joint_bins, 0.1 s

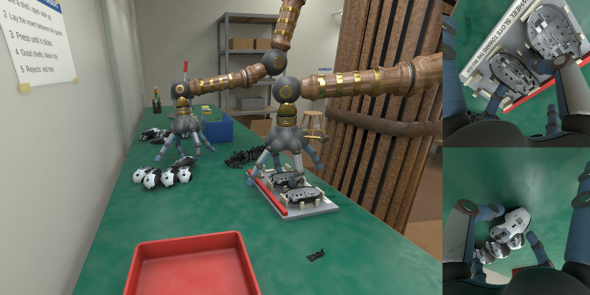R joints 16 8 -10 74 16 -84 -126, 575 -228 40, -2 26 -96, -48 84 24, 69, tips 0 -44 179, 139 0 164, 0 44 179, -144 0 159. L joints -26 -21 -7 105 0 -88 -57, 282 67 56, -9 0 -100, 0 100 0, 58, tips 0 38 179, 129 0 170, 0 -39 179, -129 0 170. Torso joints 627. Camera 651 645 401, -23 -91 -35, -97 25 -1

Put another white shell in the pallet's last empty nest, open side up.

128 128 128 126 128 130 128 90 128 128 128 128 128 128 128 128 128 128 128 128 128 128 128 127 128 128 128 55 128 128 128 129 128 128 128 126 128 127 128 127 128
